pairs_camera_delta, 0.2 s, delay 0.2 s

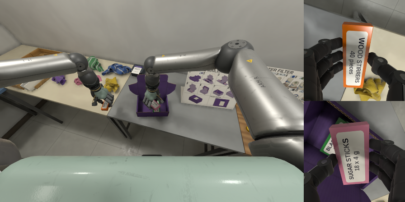R 4 13 704, 0 55 83, -75 55 -37, 47, tips 0 -35 145, 23 29 146, 0 30 147, -23 30 147. L -307 11 681, 0 55 84, -100 -4 3, 36, tips 0 28 145, 23 -25 146, 0 -25 147, -23 -24 147. Base. Head 0 56. Camera 1551, 0 -56 -83

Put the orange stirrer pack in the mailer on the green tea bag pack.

R: position x=-28 y=-13 z=+13 rotation rx=+0.2 ry=+14.3 rz=+21.1 grip=-15 thumb thumb_x=+0 thumb_y=+9 thumb_z=-2 index index_x=+0 index_y=-5 index_z=-1 middle middle_x=+0 middle_y=-5 middle_z=-1 ring ring_x=+0 ring_y=-4 ring_z=-1 | L: position x=+17 y=+3 z=-1 rotation rx=-0.6 ry=-1.5 rz=-3.2 grip=-15 thumb thumb_x=+0 thumb_y=-9 thumb_z=-2 index index_x=+0 index_y=+5 index_z=-1 middle middle_x=+0 middle_y=+4 middle_z=-1 ring ring_x=+0 ring_y=+5 ring_z=-1 | base forward=+0 left=+0 turn_left=+0.0
